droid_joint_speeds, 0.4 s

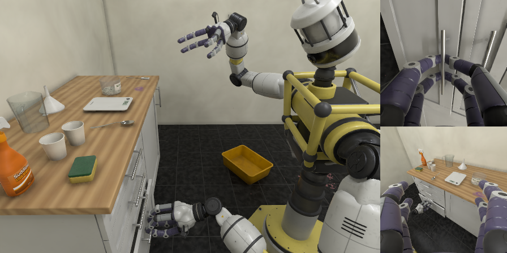R joints 80 53 -18 120 -92 81 -68, 666 -292 984, 69 64 -34, 67 -74 -4, 202, tips 29 -117 235, 29 116 235, -29 116 235, -29 -116 235. L joints 18 24 -42 106 -32 -59 -115, 833 251 219, 93 11 -34, 34 4 94, 0, tips 30 7 233, 29 -7 234, -29 -8 234, -29 8 232. Torso joints 315. Camera 561 957 1188, 9 -87 -48, -99 -11 0

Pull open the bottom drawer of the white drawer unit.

[0.00, 0.00, 0.00, 0.00, 0.00, 0.00, 0.00, 0.00, 0.000, 0.000, 0.000, 0.000, 0.000, 0.000, 0.000, 0.000, 0.000, 0.000, 0.000, 0.000, -0.22, 0.06, -0.05, 0.30, -0.12, -0.16, 0.02, 1.00, 0.000, -0.004, -0.001, 0.000, 0.002, -0.001, 0.000, 0.004, 0.000, 0.000, -0.002, -0.001, 0.000]
